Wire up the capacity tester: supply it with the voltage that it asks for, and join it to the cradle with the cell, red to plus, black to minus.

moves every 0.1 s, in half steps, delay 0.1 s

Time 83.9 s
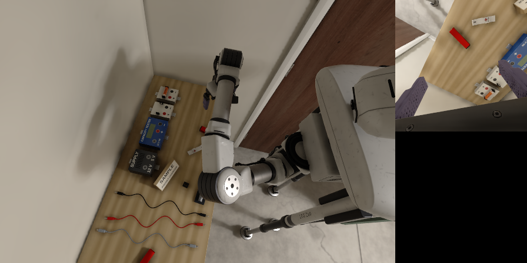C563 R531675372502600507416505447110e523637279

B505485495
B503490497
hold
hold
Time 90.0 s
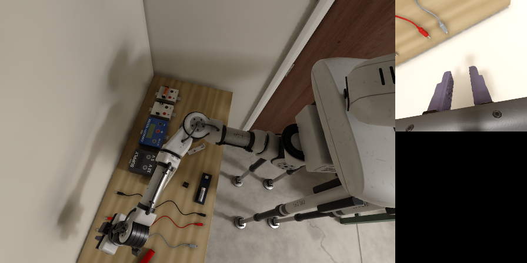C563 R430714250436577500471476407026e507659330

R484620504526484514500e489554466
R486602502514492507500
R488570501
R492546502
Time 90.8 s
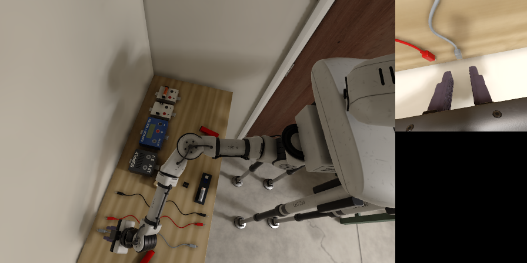C563 R426747251425565510487500401026e505674321

R494506501
R489516505
R479532507
R471542507
R465544507
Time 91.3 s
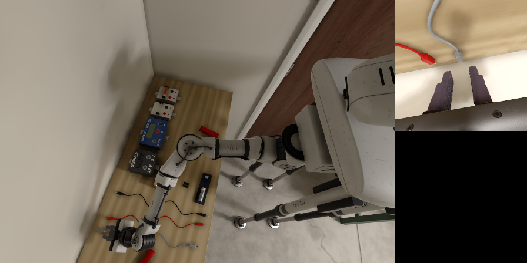C563 R424751252425565510487500401026e504676320

R465536507
R472526505
R482516503
hold
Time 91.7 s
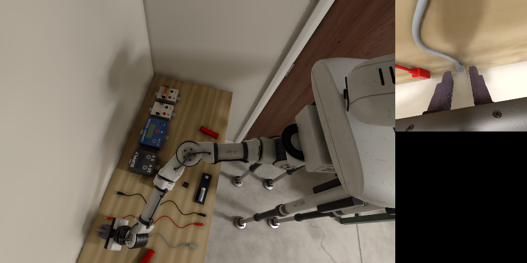C563 R417758253425565510487500401026e505683317

hold
R500500500
R498500500498500500474
hold
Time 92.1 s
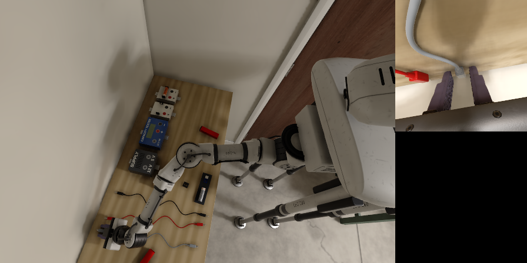C563 R416759253425565510487500401026e505684317

R500500500
hold
hold
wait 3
R500484500e500482502
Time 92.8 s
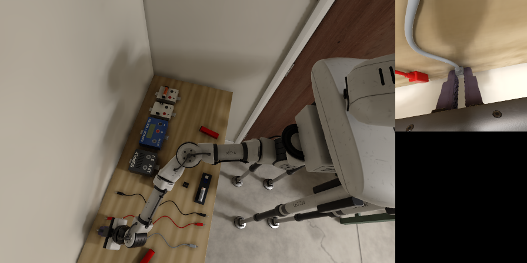C563 R416759253425565509487499401011e505684317

R499464502
R498430509496504499500
R502408516487510499500
R501398527471524501500e502450549
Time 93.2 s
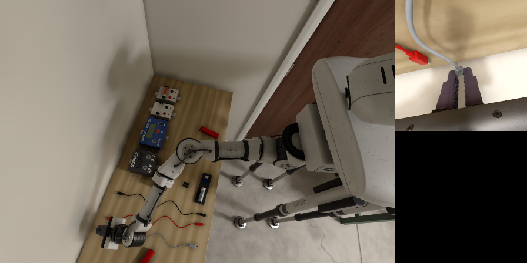C563 R415749254425565509485497401011e504679319

R503408536457538503500e506460554
R502422541449546503500e508472556
R503432543445548504500e508484556
R506438546445548504500e511490561
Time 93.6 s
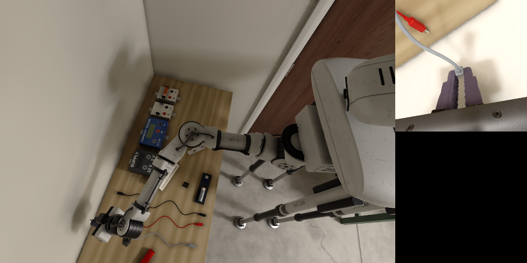C563 R416731261427567509460468414011e505670330

R507442552447548503500e514492563
R510446555447548503500
R512450557447550503500
R513456561447550503500
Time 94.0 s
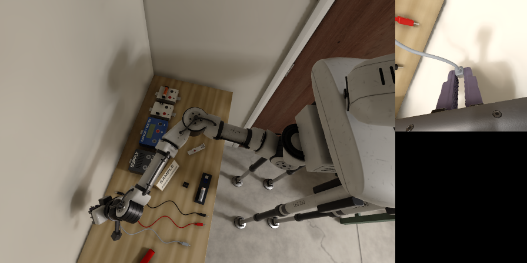C563 R418719272428569507437440450011e508669342

R516462564447550503500
R521470567447550503500e525514564
R526476568449550503500e529514565
R532484568449550503500
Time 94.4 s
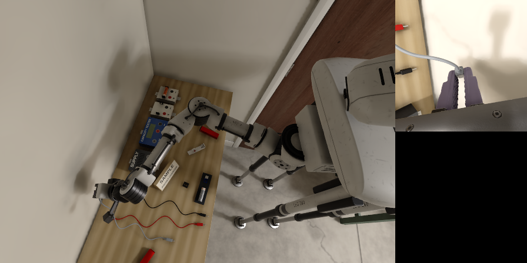C563 R421712285429570506429429501011e512671356

R536494567449552501500
R542510561449552501500
R549524554449552501500
R553534546449552501500e539564548
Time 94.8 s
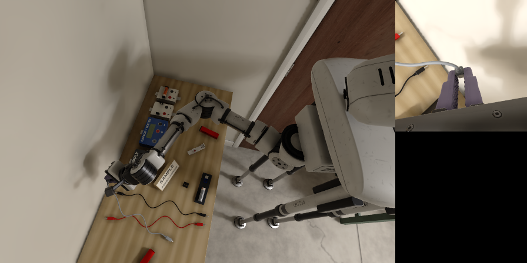C563 R430712299431572506439439550011e519678369

R553542538451552500500e539566540
R556544533451554500500e541576533
R558546533451554500500e544578528
R557540539451554500500
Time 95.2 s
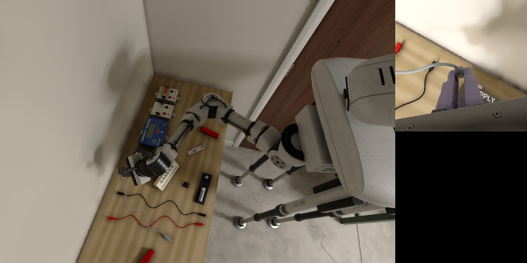C563 R441720307433574505466464587011e528693378

R557534547452552500500
R556538556459546500500
R550546558469536500500
R533558539481520499500e560554518
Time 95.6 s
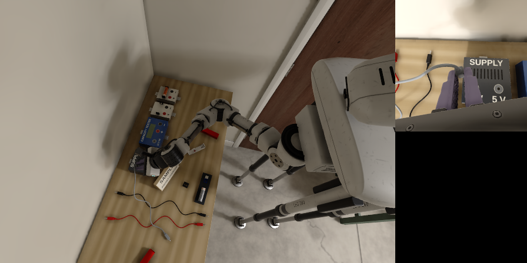C563 R452728317435576504499494600011e540710384

R517560518492508500500e541538508
R505550505
R502532500
R500514500
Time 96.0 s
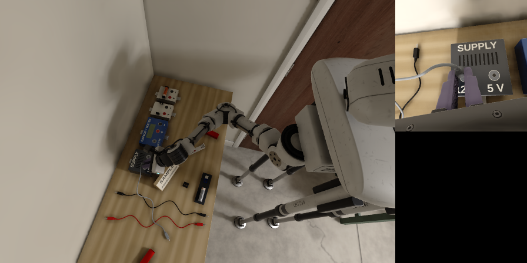C563 R456738321435576503505500600011e550719386

hold
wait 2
R498506500
R499512502498500499500
R499516502
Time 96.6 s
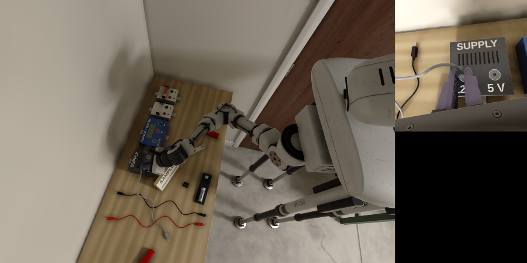C563 R456740321435576503505500600011e550720386

R500516502
R500516502
R500514500
R500512500498500500500
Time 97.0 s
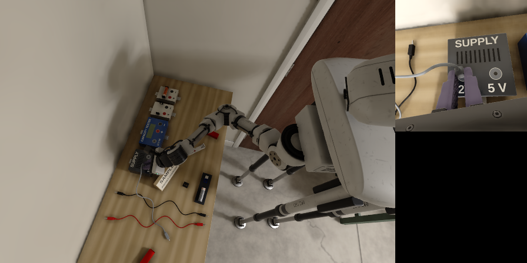C563 R455743322435576502505501600011e552722385

R500510500
hold
hold
hold
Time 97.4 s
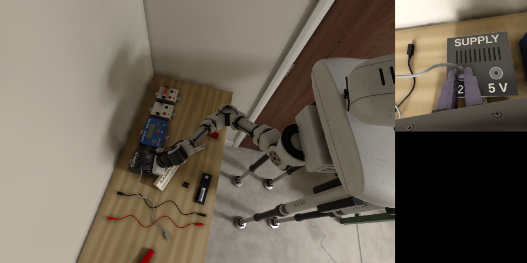C563 R455744322435576502505502600011e553723385

R500510500
R498514500501500496500
R498522500
R496528499
R496530499
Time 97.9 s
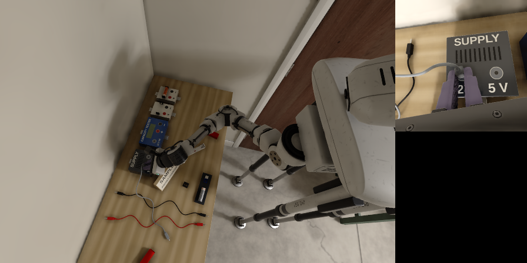C563 R455745322435576502505502600011e553723385

R494530500500500494500
Re496496499
hold
R496518501
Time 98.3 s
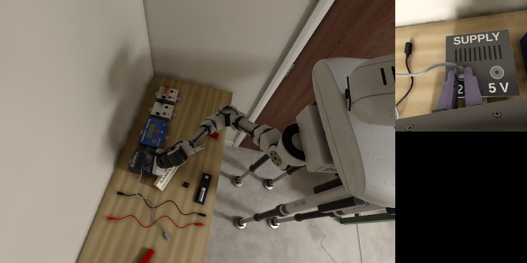C563 R455746322435576502505501600011e553724385

R498510500500500498500
R500502500
R500498500
R500496500
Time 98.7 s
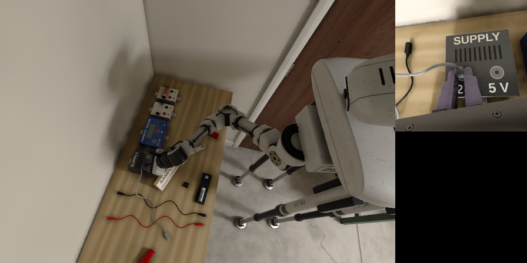C563 R455746322435576502505501600011e553723385

hold
hold
R500496500499500502515
hold
hold
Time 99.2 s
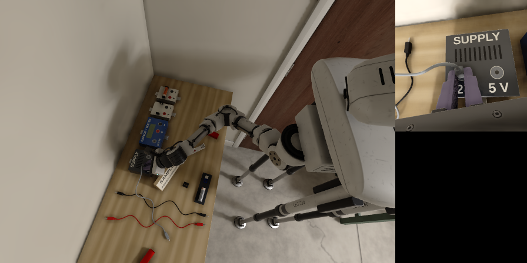C563 R455746322436577502505501600011e553723385

hold
hold
hold
R506494499
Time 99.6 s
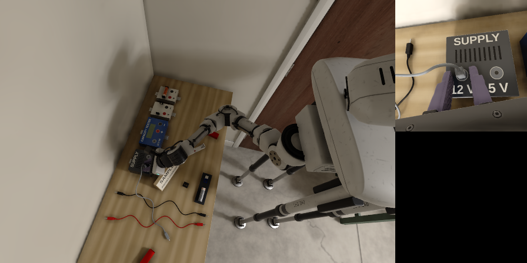C563 R455745322435576502505502600026e553723385

R516484498
R532462498502502500500
R555438496504504499500e498474515
R566436485515512494500e461458502
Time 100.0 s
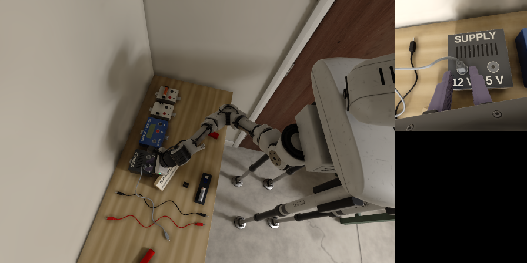C563 R460740321435576503506501600026e554722386

R565456471533528485500e400426474
R552476462542536479500e367402447
R539486465538534478500e375384439
R532490471529530476500e394354440
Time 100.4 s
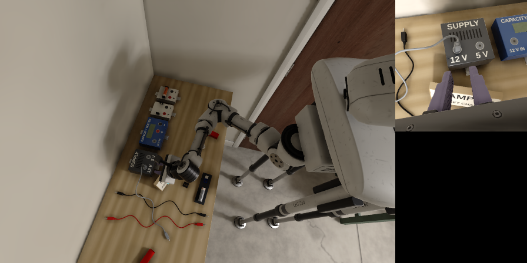C563 R472732316446578531523478595026e538709382

R532492471526532471500e406332431
R536490464527538460500
R540490453523544451500e428360380
R542492446513546445500e448402383
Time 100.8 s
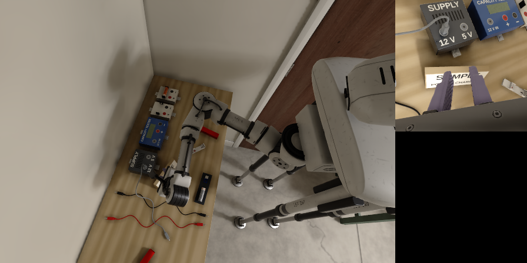C563 R479730309475579556536454581026e518678367

R539494443502546442500e464442400
R536498439491546440500e478464421
R529498437481546443500e483478434
R521500435471546450500e490496459
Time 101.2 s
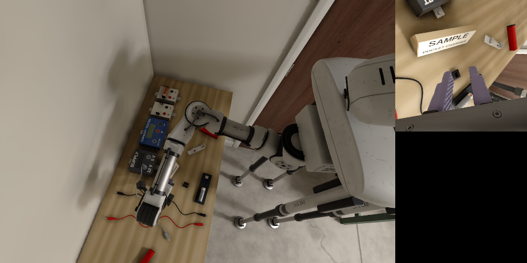C563 R486729299521578559539439569026e510663345

R514502433460546457500e493524487
R507506432454546464500e497548513
R499508432447546472500e502560532
R491508432444546481500
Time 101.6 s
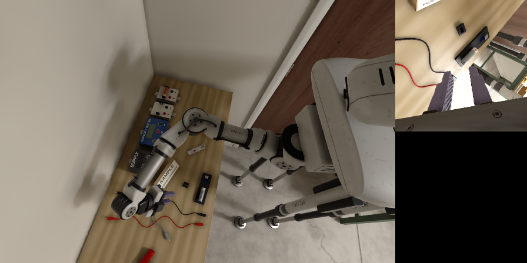C563 R489729283563575520543445572026e508666341

R483510432440546493500
R475514434441548503500
R467518436443546512500e527560567
R463530437448544522500
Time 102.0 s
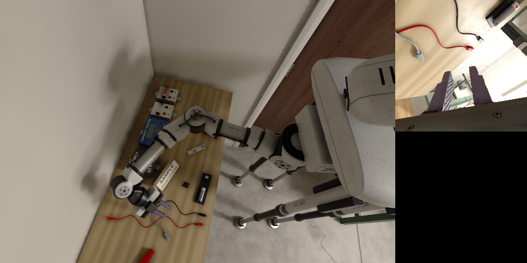C563 R485732269564570468565473571026e510679351

R467546444456538523500
R482566461473526517500
R496574476488512509500
R503560487e505530497
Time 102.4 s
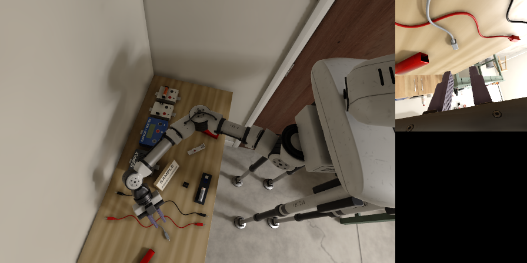C563 R480742259545564438582499558026e516692361

R502538493
hold
R502506500
hold
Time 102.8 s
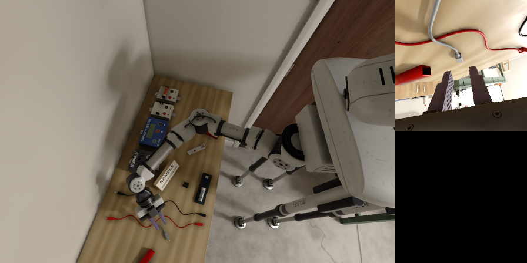C563 R480749258544564437582500557026e516697360

hold
R503504495
R507512488
R513526476500502500500
R516536467
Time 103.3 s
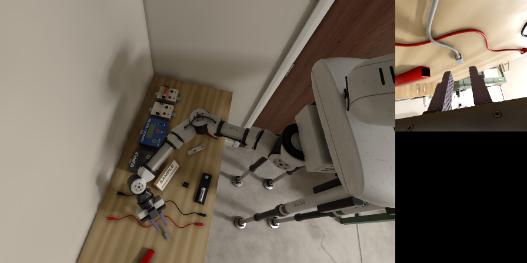C563 R481751256544564437582500557026e516698360

R520538464
R521534468
R517524477
R511514487
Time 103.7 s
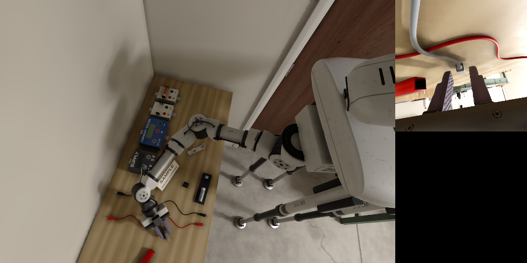C563 R486758249543564437582500557026e516702356

hold
R501502498
R500500500500500500474
hold
hold
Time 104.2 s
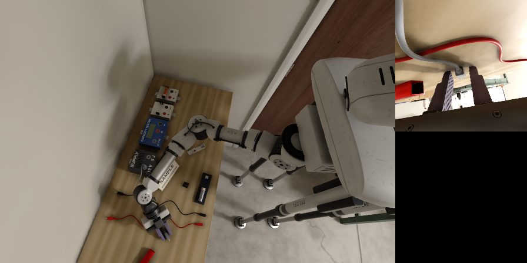C563 R486759248543564437583500556026e516703356

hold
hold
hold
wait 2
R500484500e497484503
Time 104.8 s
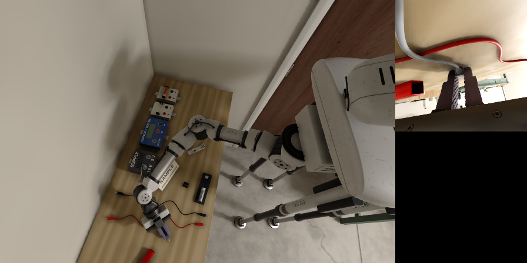C563 R486759248543564437583500556011e516703356

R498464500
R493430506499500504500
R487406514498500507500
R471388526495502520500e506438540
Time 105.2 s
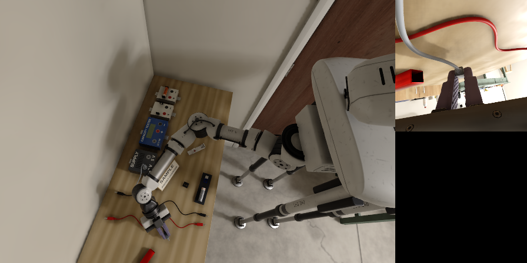C563 R486752249543565437583501556011e516699357

R460388537491504531500e515438550
R451394550490504544500e525438560
R447404559492504551500e535444563
R445412568498504556500e541442564
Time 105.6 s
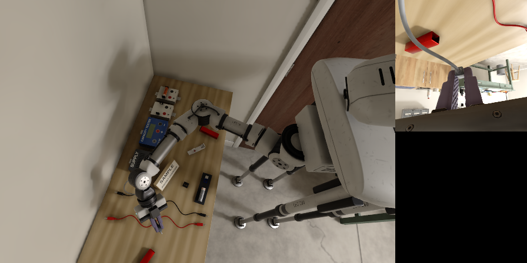C563 R478729256527569433581521554011e518686367

R445418576502502557500e547444562
R448426588508502556500
R452434597512500555500
R457444606516500554500e562456556
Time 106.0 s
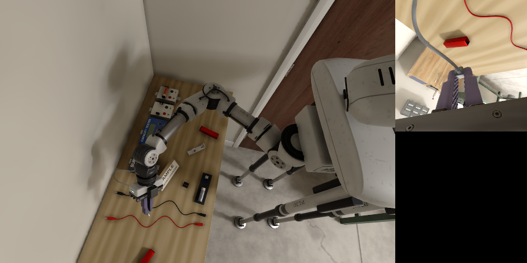C563 R467712271497574433568551553011e528675380

R463454613522500552500
R469466619527500551500
R476478624531498548500e574468547
R483492626538498544500e580466546
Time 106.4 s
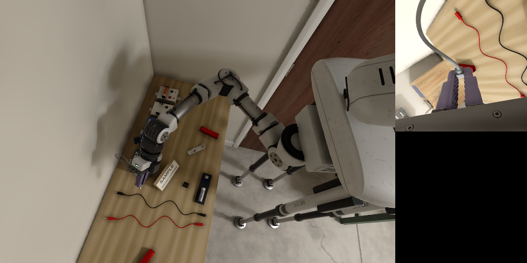C563 R459702294468576444545565562011e542667392

R490506631543498541500e578466538
R498520629548500533500e574466531
R505532627552500526500e568466524
R512546621556498519500e555466515
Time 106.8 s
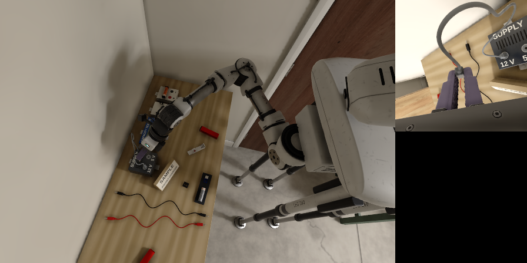C563 R456703321446577466526554580011e558660400

R515558616559498512500e541468508
R519574607555498507500e528478503
R520586594550498504500e516494504
R521596573540500502500e503518505
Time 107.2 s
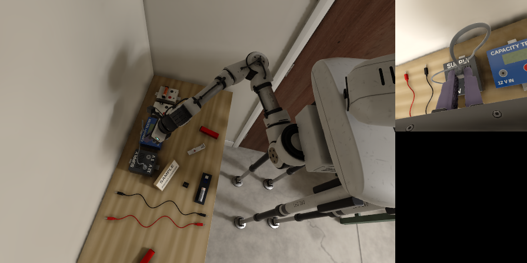C563 R459714345437578496520521596011e567655402

R515596552527500499500e496536507
R509588529514500498500e492548508
R503572514e489546505
R503550503e495534505
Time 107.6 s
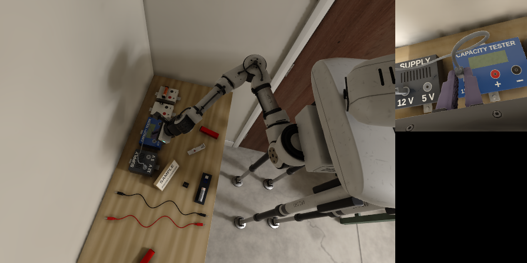C563 R462734357437577512519501598011e567661404

R502530500e494518500
R502514500e498508500
hold
hold
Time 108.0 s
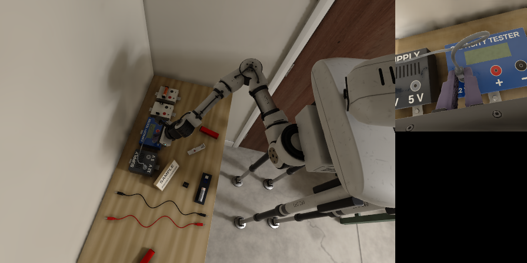C563 R462741357437577512519500598011e566666404

hold
R500506498
R500512498500500502500
R500520498
